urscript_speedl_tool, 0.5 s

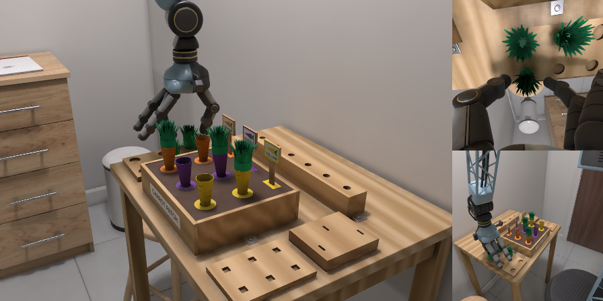R -99 404 1019, 0 100 0, -94 0 -35, 60, tips 0 -43 176, 30 122 160, 0 40 178, -30 123 157. Camera 472, 0 42 91, 100 0 0

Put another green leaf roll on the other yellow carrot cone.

speedl(in_tool([0.000, 0.000, 0.024, 0.00, 0.00, 0.00]), a=5)
rq_move(177)
set_thumb([0.000, 0.012, 0.000])
set_index([0.000, 0.002, -0.002])
set_middle([0.000, -0.012, 0.000])
set_ring([0.000, 0.004, -0.003])
